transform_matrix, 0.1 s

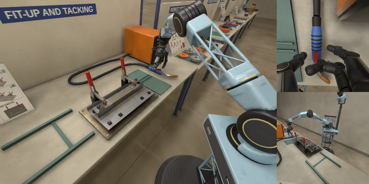R 353 -805 869, -1 1 -100, -58 -81 0, 16, tips 0 -64 176, 30 20 178, 0 -25 119, -30 21 178. Base. Camera 472 284 1433, 4 -77 -64, -99 -10 5
matrix: 0.814 -0.580 -0.008 0.353 -0.580 -0.814 0.009 -0.805 -0.012 -0.002 -1.000 0.869; gripper: 0.016; thumb: 0.000 -0.064 0.176; index: 0.030 0.020 0.178; middle: 0.000 -0.025 0.119; ring: -0.030 0.021 0.178
base: 0.000 0.000 0.000

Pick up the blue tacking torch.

matrix: 0.814 -0.580 -0.008 0.354 -0.580 -0.814 0.009 -0.805 -0.012 -0.003 -1.000 0.865; thumb: 0.000 -0.065 0.176; index: 0.030 0.021 0.178; middle: 0.000 -0.025 0.120; ring: -0.030 0.020 0.178
